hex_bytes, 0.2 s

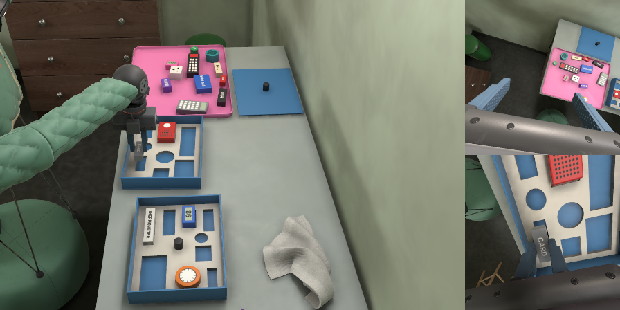R -244 893 1085, 0 100 0, 100 0 2, 23. L -330 488 1804, 43 90 6, 14 0 -99, 110. Base. Camera 966, 1 65 76, 100 -2 0

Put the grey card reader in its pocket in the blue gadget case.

8037FF8AB800800800FFF800800800800800800000800800800
